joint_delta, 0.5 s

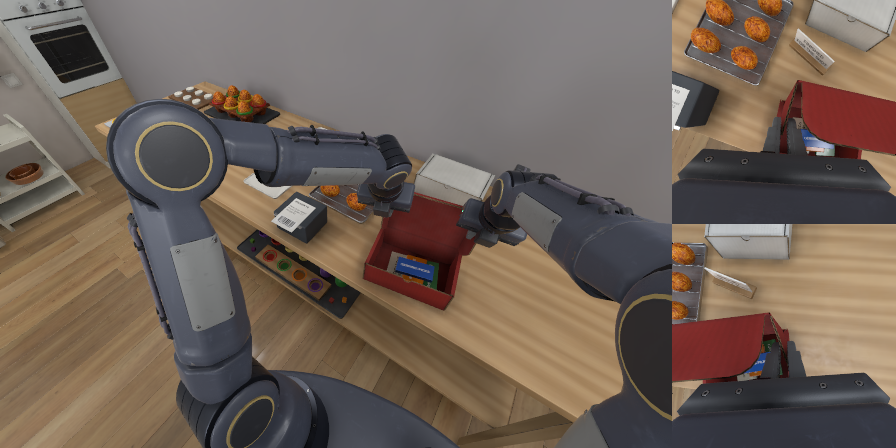R joints -60 33 -53 99 3 38 14, 525 -108 1046, 43 1 -90, -6 -100 -5, 10. L joints -15 25 11 99 -44 49 52, 524 98 1046, 42 -1 -91, 7 -100 4, 9. Torso joints 515. Base. Camera 44 30 1527, 61 25 -75, 38 -93 0

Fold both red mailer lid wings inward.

R740474629336628738311491 L677524585342754640196492 B500500500
